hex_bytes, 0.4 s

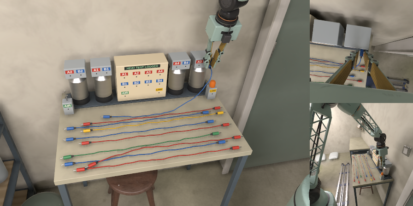R 292 636 1094, -6 97 23, 98 1 22, 24. Base. Camera 847, 2 63 77, 100 -4 0

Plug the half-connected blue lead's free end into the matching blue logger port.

79861861D8567EA6B9DD9800800800
